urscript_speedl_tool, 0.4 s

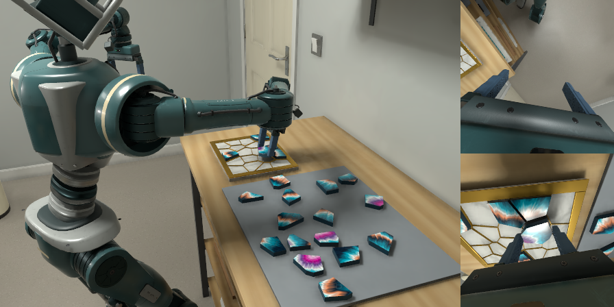R 95 567 1158, -19 98 -8, 40 0 -92, 60. L -375 361 1330, 0 100 0, -89 0 46, 110. Base. Camera 619, -2 45 89, 100 4 0

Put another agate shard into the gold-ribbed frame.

speedl(in_tool([0.003, -0.001, 0.025, 0.00, 0.00, 0.00]), a=5) # right
rq_move(124) # right
speedl(in_tool([0.000, 0.000, 0.000, 0.00, 0.00, 0.00]), a=5) # left
rq_move(0) # left
set_base([0.000, 0.000, 0.000])
